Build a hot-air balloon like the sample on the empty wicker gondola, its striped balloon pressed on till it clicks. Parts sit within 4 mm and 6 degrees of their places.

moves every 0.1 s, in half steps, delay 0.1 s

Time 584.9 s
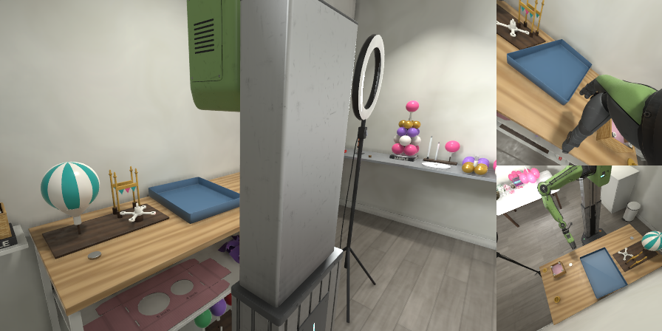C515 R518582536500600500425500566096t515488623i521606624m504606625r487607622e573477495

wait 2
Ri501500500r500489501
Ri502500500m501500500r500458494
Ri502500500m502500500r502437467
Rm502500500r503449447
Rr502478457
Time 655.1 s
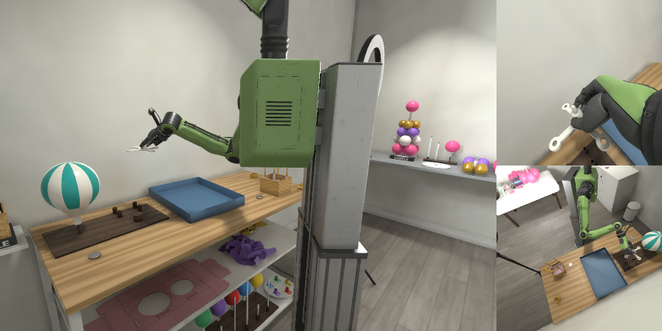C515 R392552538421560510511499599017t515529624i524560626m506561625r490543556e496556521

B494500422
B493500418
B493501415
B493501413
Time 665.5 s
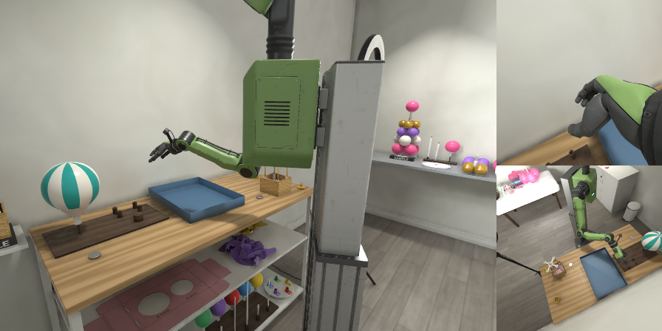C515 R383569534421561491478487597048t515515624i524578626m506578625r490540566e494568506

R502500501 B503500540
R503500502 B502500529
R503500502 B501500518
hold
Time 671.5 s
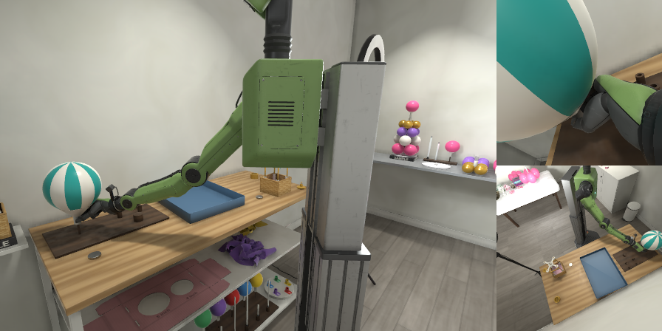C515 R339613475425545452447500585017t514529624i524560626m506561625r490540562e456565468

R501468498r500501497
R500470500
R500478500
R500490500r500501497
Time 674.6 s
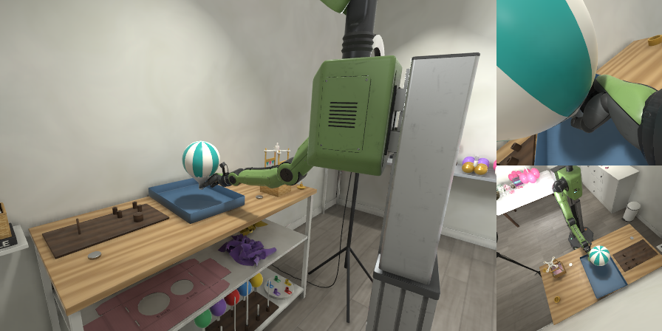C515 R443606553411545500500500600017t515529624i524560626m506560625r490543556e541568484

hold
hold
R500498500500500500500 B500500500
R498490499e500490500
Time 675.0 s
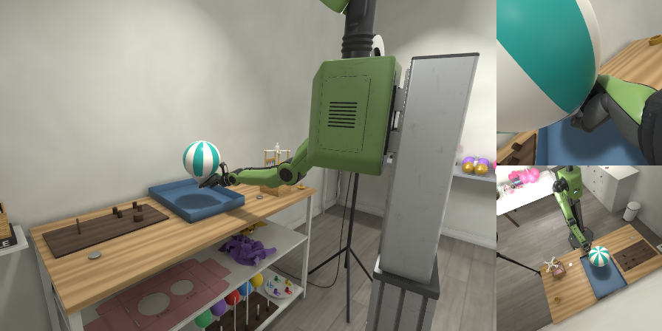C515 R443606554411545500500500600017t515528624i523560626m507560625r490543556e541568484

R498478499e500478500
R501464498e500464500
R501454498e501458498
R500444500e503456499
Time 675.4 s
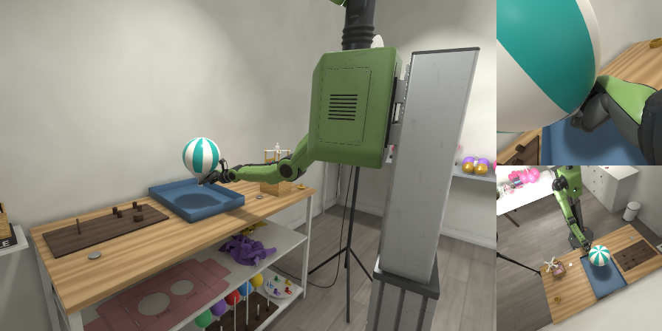C515 R443599553411545500500500600017t515528624i523560626m507560625r490543556e541562484

R500446500e503458499
R500452500e503458499
R500458500e500458500
R500460500e500458500
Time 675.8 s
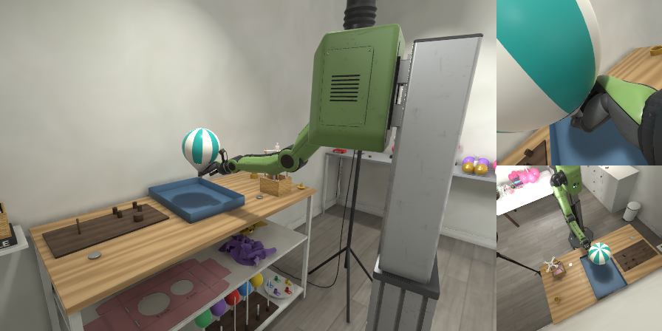C515 R443589553411545500500500600017t515528624i523560626m507560625r490543556e542553484

R500458500e500458500
R500456500e500458500
R500458500e500458500
R501460498e500458500
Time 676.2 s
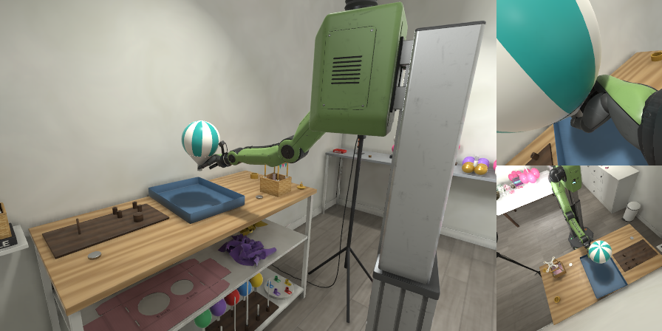C515 R443580554411545500500500600017t515528624i523560626m507560625r490543556e542544484

R501458498t502529489e500456500
R500456500e500454500
R500456500e500456500
R500458500e500456500
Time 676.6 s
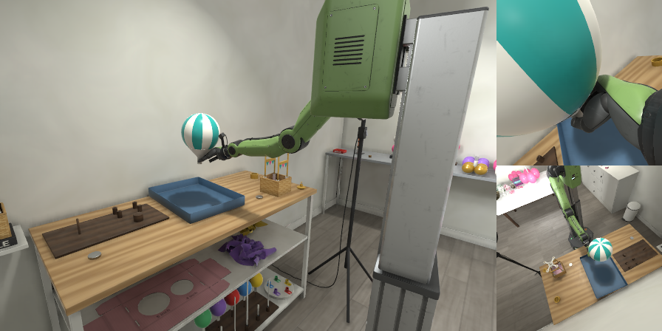C515 R443572553411545500500500600017t514529624i523560626m507560625r490543556e542535484

R500456500e500456500
R500458500t503524492i499484494m499491496e497456501
R498464499t503520494i499486495m499493497e497454501
R500478500e496462502
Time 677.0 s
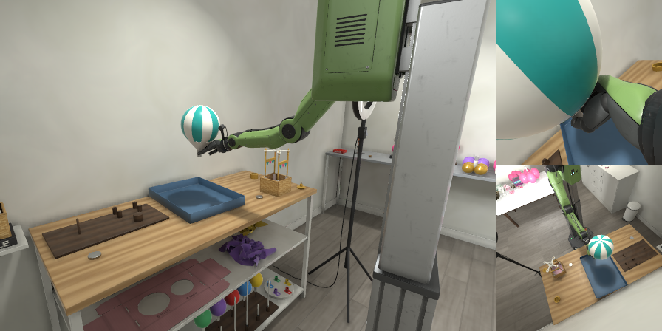C515 R443563553411545500500500600017t514528624i525560626m506561626r490543556e541526484

R500490500
hold
hold
R518496512500502500500
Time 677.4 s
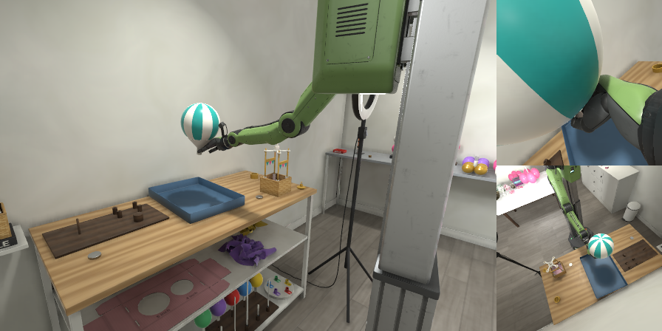C515 R443562554411545500500500600017t514528624i525560626m506561625r490543556e541523484

R541494525500506500500
R566494541498510499500
R580494550498512499500
R592492557498514499500
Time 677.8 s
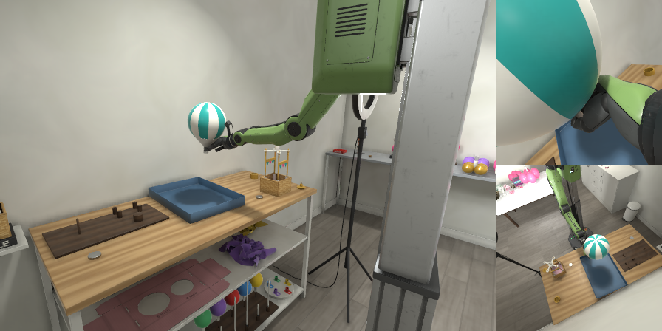C515 R455561561411546505506501600017t514528624i525560626m506561625r490543556e550527486

R596490558498514499500
R600486556498514499500
R601484554500514500500
R601484554500514500500
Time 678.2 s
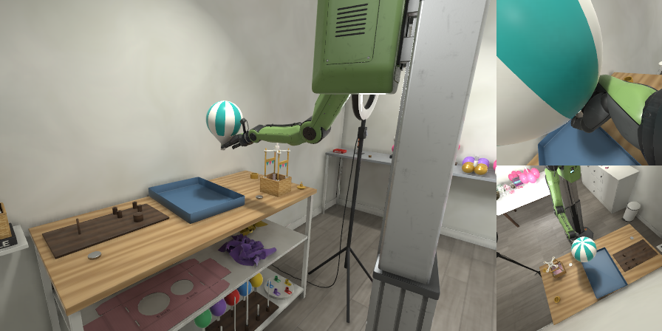C515 R475559573413546514517502599017t514528624i525560626m506561625r490543556e566529491

R601484554500514500500
R602482552500514500500
R602480552500514500500
R603478551501514498500
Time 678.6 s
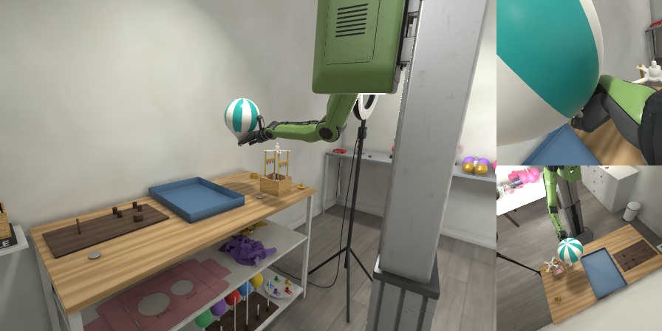C515 R496556584414547523527502596017t514528624i525560626m506561625r490543556e582526496

R603478551501514498500
R603478548501514498500
R603480548500514500500
R603482548499514497500
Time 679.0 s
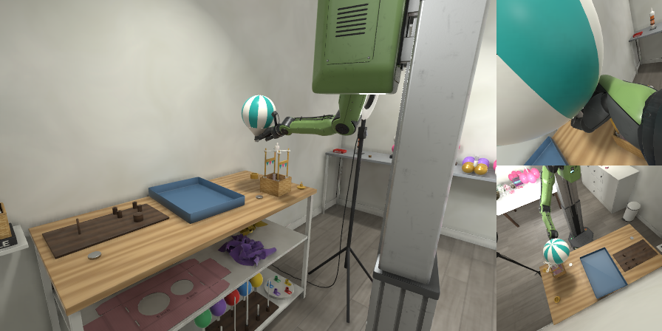C515 R518551594418547531536501593017t514528624i525560626m506561625r490543556e597520501

R600484548499514497500t504521493
R592492546499512497500
R579502540499510497500
R557512530
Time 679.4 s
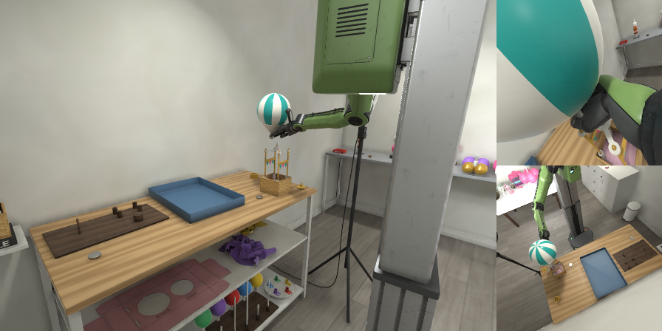C515 R537550603421549538544501590017t515528624i525560626m506561625r490543556e607512505

R536518521500504500500
R517514511
hold
hold
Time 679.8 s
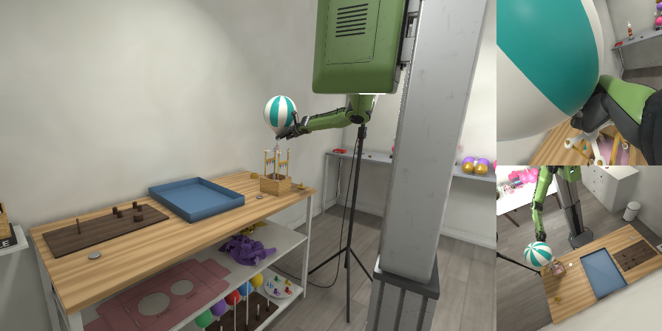C515 R542553606422549539545501589017t515528624i525560626m506561625r490543556e607511505

hold
R498504499498504496500
R497510498497506493500
R496514499
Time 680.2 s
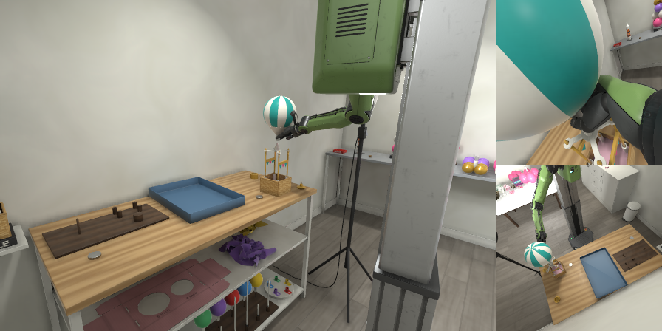C515 R542554606424551540547501588017t515528624i525560626m506561625r490543556e606512505

R497518501498500499500
R500520500
R501520498
R500520500498500499500
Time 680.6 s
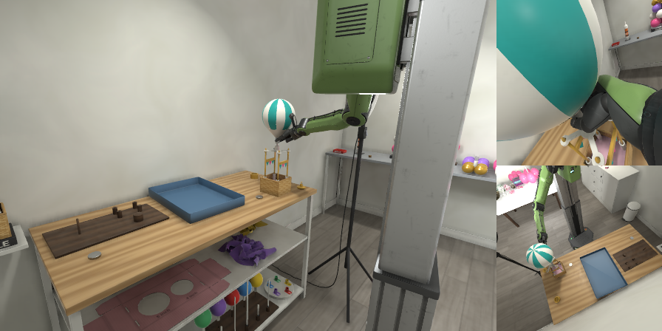C515 R542558606424552540547501588017t515528624i525560626m506561625r490543556e604514505

R500520500
R498514499
hold
Rt502522493i497485495
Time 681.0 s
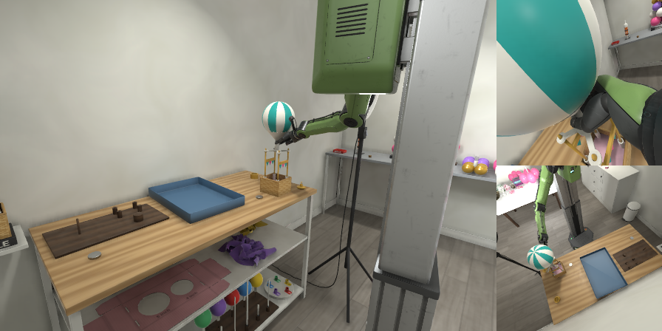C515 R542560606424552539547502588017t516528624i525560626m506560625r490543556e602515504

Rt502525492i497484494m500491496
R500502500t503527490i496482493m500490495
Rt502522493i497486495m499492496
Rt500508498i499495499m499497499
Rt500499500i500501500m500501500
R502502501t500498500i499502500m500502500
Rt500497500i499503500m500504500
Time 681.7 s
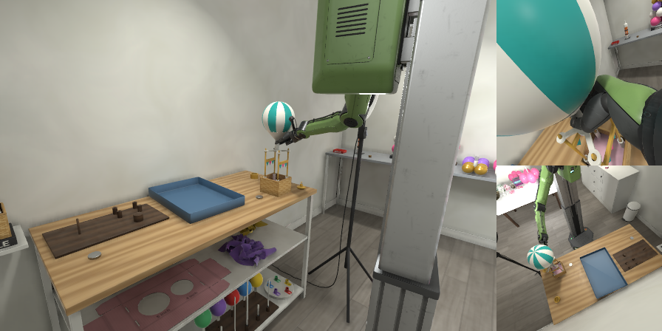C515 R542560606424552539547502588020t516527624i526562627m506561625r490543556e602515504

R503500499t500496500i500504500m500505500
R504498498t499489500i499514499m500512500r500498504
R512498493t499489500i499515499m500514500r500497506
R522498488498498499500t499493500r500497507
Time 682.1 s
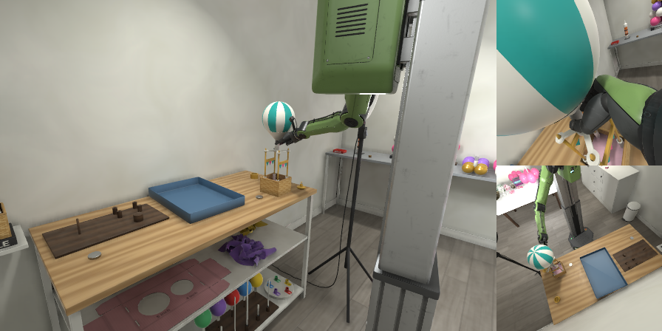C515 R543561606424552539547502588036t515519625i525571626m506570625r490542558e603515504

R539498480497498498500t500498500r500499506
R551494473495500497500i500501500
R550488471493508488500
R539478470493514478500
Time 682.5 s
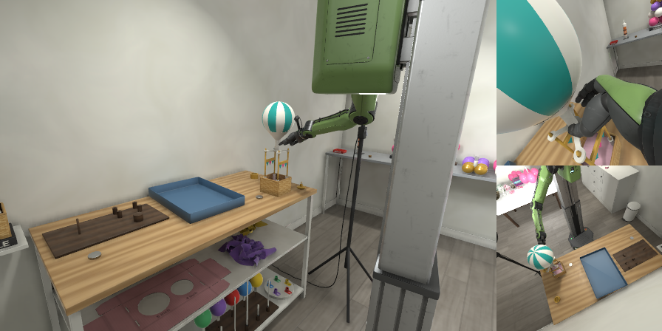C515 R551560602426555538547503588049t515515624i524579626m506578625r490540565e615509503

R526472471495520475500
R520468470498522475500r500500501
R518464469499524476500
R519460467500526478500
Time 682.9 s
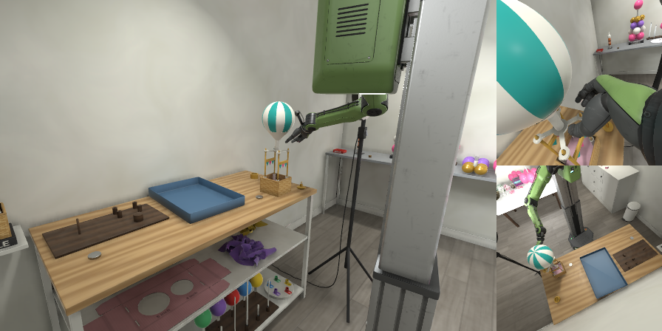C515 R557554596442568545559497580048t515515625i524579626m506579625r490540566e621501505

R518454464501526479500
R515448462501526479500
R510436459503526481500
R506424458506524483500
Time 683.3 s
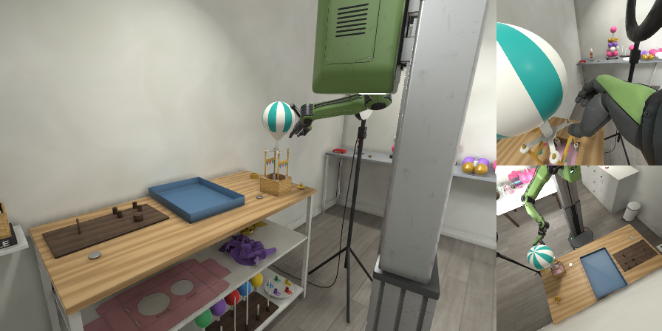C515 R562545589462575555572487568048t515515625i524579626m506579625r490540566e623497507

R496410462509518487500
R486400467511514490500
R474396481514506497500
R464396496515500503500
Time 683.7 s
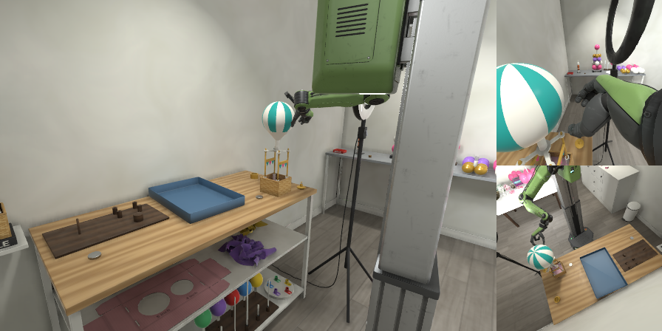C515 R561526582476573564578476557048t515515625i524579626m506579625r490540566e621492511

R455402514517494511500
R449408527517490518500
R447420544515486524500
R447430556516482527500
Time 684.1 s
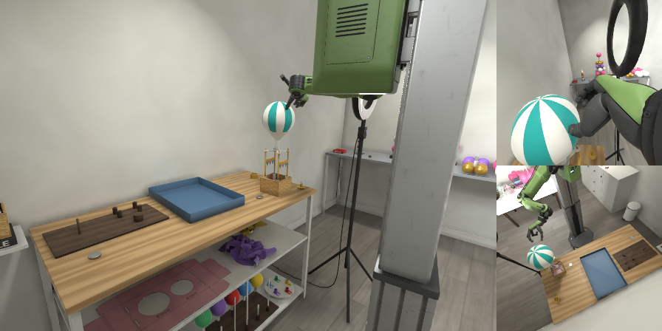C515 R551506585467563570578476558048t515515625i524579626m506579625r490540566e617489515

R446446560514480530500
R448458562513478532500
R452470559511478531500
R456478557509478530500
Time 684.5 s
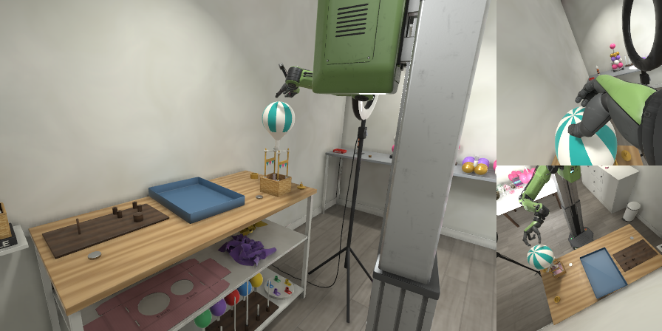C515 R540495598445547569573486567048t515515625i524579626m506579625r490540566e612491517

R463490550508480529500
R468498541505482525500
R479508529502486518500
R485514519501490513500
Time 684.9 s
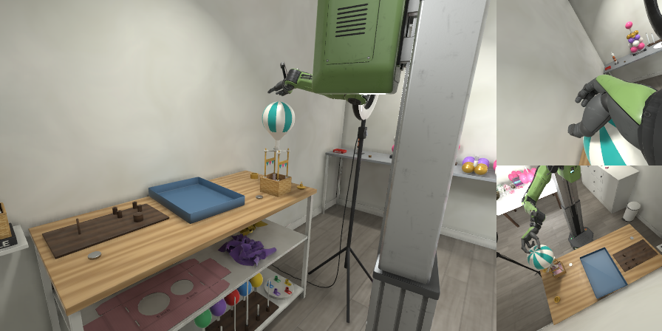C515 R531492607429533562565496576048t515515625i524579626m506579625r490540566e607495517

R493510510
hold
R500500500500500500500
hold
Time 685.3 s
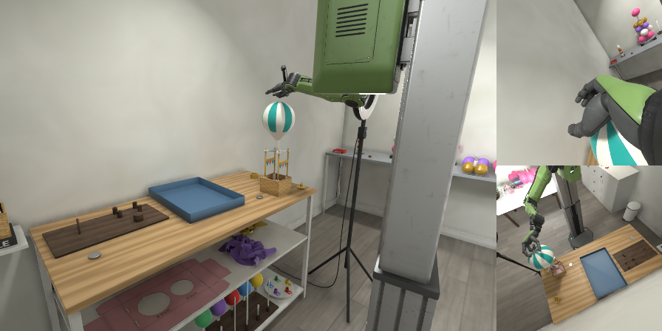C515 R530494609426530560562498578048t515515625i524579626m506579625r490540566e606496516

R500502500
R500514500497500501500
R499526502497498501500
R501528503496498499500
R502524504497500501500
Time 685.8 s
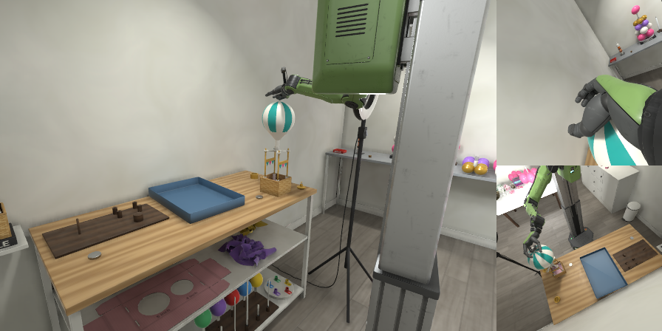C515 R530498610425531559562500579048t515515625i524579626m506579625r490540566e606498516

R504520505496502502500
R505520508496502502500
R507526512496502502500
R507530514495502504500r501501500
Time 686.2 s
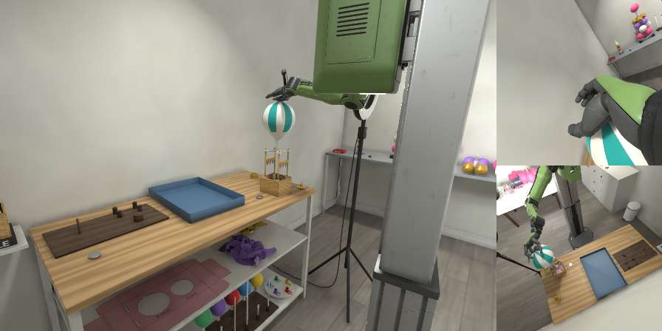C515 R530500610425531559562501578048t515515625i524579626m506579625r489539566e605499515

R506530516
hold
hold
R502514511497500505500
